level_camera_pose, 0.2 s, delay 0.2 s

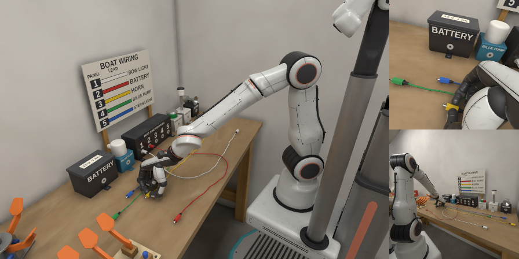R -194 639 686, -18 92 -35, -78 8 62, 0, tips 25 49 155, 26 78 156, 9 62 102, -14 57 91, -30 56 82. Base. Camera 1459, -1 46 89, 100 3 0
R452660422482592465422508562000t500500500i500500500m500500500r500500500l500500500 B500500500

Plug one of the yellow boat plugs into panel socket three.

R452656423482592465422508562000t501507496i501494497m500501493r499501495l500501496
